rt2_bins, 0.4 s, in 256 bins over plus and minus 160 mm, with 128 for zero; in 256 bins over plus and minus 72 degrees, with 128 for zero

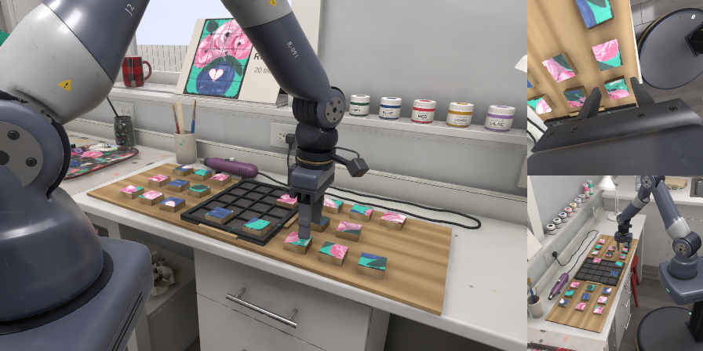R 299 -357 67, 1 0 -100, -89 45 -1, 56. Base. Camera -275 -266 381, 94 0 -35, 0 -100 1

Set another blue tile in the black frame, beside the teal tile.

0 89 61 123 127 128 133 126 128 128 128
